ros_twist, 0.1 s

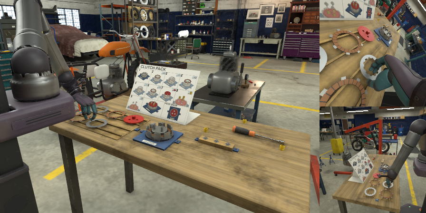R 362 185 37, -4 -1 -100, 32 -95 0, 25, tips 15 27 124, 24 67 126, 6 67 125, -10 40 66, -22 39 60. Base. Camera -245 -780 489, 73 59 -34, 63 -78 0

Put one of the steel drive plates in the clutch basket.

twist: {linear: {x: -0.001, y: -0.001, z: -0.035}, angular: {x: 0.00, y: 0.00, z: 0.00}}
gripper: {position: 0.025}
thumb: {thumb_x: 0.000, thumb_y: 0.000, thumb_z: 0.000}
index: {index_x: 0.000, index_y: 0.000, index_z: 0.000}
middle: {middle_x: 0.000, middle_y: 0.000, middle_z: 0.000}
ring: {ring_x: 0.000, ring_y: 0.000, ring_z: 0.000}
little: {little_x: 0.000, little_y: 0.000, little_z: 0.000}
cmd_vel: {linear: {x: 0.000, y: 0.000}, angular: {z: 0.00}}
